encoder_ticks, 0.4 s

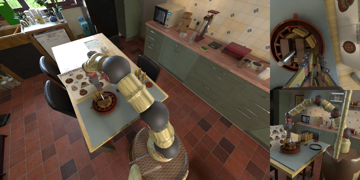R joints -27 32 20 74 0 54 -68, 645 317 175, 1 0 -100, 100 9 1, 9. Torso joints 356. Base. Camera 48 173 911, 53 -19 -82, -33 -94 1
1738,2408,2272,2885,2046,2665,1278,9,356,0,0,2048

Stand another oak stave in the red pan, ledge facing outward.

1738,2415,2278,2886,2046,2650,1278,0,356,0,0,2048
